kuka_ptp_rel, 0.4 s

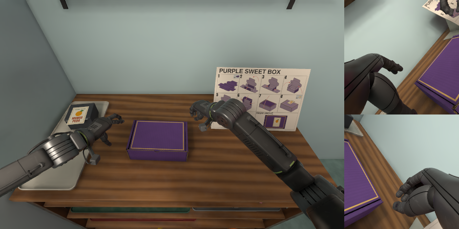R joints 35 32 -40 104 32 -60 20, 582 -100 1005, 23 12 -97, 86 43 26, 8, tips 13 35 104, 17 56 105, 4 55 105, -10 53 102, -23 62 92. L joints 20 65 -42 122 19 -30 46, 510 208 1007, 43 -20 -88, -80 38 -47, 81, tips 13 10 103, 19 -86 105, 5 -90 105, -8 -34 56, -18 -33 50. Torso joints 818. Base. Camera 134 0 1489, 69 -1 -72, -1 -100 0

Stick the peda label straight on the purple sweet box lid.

R: PTP_REL {A1 0.11, A2 -0.01, A3 0.10, A4 0.20, A5 0.05, A6 -0.29, A7 0.04}
R: GRIP(0.0)
R: SET_index({index_x 0.0, index_y -6.4, index_z 0.1})
R: SET_middle({middle_x 0.0, middle_y -6.0, middle_z 0.1})
R: SET_ring({ring_x 0.0, ring_y -5.9, ring_z 0.1})
R: SET_little({little_x 0.0, little_y -5.1, little_z 0.0})
L: PTP_REL {A1 0.33, A2 0.24, A3 -0.25, A4 0.33, A5 -0.12, A6 -0.21, A7 0.40}
SET_torso({t1 -15.9})
